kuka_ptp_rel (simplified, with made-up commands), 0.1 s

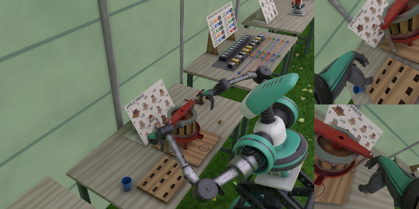R joints 130 50 -91 122 75 -91 82, 511 -126 236, 1 0 -100, 98 -19 1, 63, tips 15 8 125, 24 85 125, 6 85 125, -10 40 66, -21 39 60. L joints 74 71 -32 103 85 -81 1, 559 334 217, 0 0 -100, -91 42 0, 42, tips 15 -18 124, 24 -75 125, 6 -75 125, -10 -40 66, -21 -39 60. Torso joints 128. Base. Camera -153 1270 1309, 50 -65 -57, -81 -58 -4

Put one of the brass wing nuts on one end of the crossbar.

R: PTP_REL {A1 -0.99, A2 4.17, A3 -0.47, A4 2.63, A5 -1.50, A6 0.19, A7 -0.13}
R: GRIP(62.7)
L: GRIP(41.4)
